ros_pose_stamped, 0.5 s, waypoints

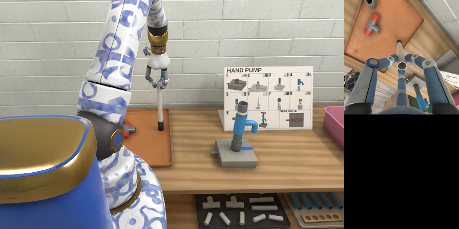R 575 -121 1006, 12 2 -99, 12 -99 0, 18, tips 0 -17 147, 15 9 148, -15 9 147. Base. Camera -340 -145 1442, 84 -3 -54, -4 -100 -1
pose: {position: {x: 0.5750, y: -0.1213, z: 1.0058}, orientation: {x: -0.996, y: -0.061, z: -0.061, w: 0.004}}
gripper: {position: 0.0183}
thumb: {thumb_x: 0.0000, thumb_y: -0.0172, thumb_z: 0.1472}
index: {index_x: 0.0148, index_y: 0.0091, index_z: 0.1477}
middle: {middle_x: -0.0146, middle_y: 0.0085, middle_z: 0.1468}
base: {forward: 0.0000, left: 0.0000, turn_left: 0.000}

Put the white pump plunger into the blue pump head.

pose: {position: {x: 0.5750, y: -0.1213, z: 1.0055}, orientation: {x: -0.996, y: -0.061, z: -0.060, w: 0.004}}
gripper: {position: 0.0000}
thumb: {thumb_x: 0.0000, thumb_y: 0.0063, thumb_z: 0.1339}
index: {index_x: -0.0137, index_y: -0.0082, index_z: 0.1269}
middle: {middle_x: 0.0115, middle_y: -0.0065, middle_z: 0.1280}
base: {forward: -0.0001, left: -0.0001, turn_left: 0.000}
